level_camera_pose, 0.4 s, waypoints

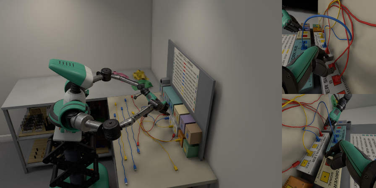R 187 923 1376, 68 73 9, -13 1 99, 0, tips 11 39 121, 22 49 125, 6 44 68, -10 41 60, -22 40 55. L 138 1034 1651, 69 72 13, -19 0 98, 17, tips 15 -25 125, 15 -70 125, 6 -43 74, -10 -40 66, -22 -39 59. Base. Camera 1091, 0 48 88, 100 1 0
R547731594568573509487501599000t500500500i500500500m500500500r500500500l500500500 L534758663569572513481500598017t500500500i500500500m500500500r500500500l500500500 B500500500

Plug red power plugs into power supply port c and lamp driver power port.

R541735588568572510486500599013t502488502i497517502m500500506r500500503l500499504 L534759663569571513482500598016t499501499r500499499l500500499
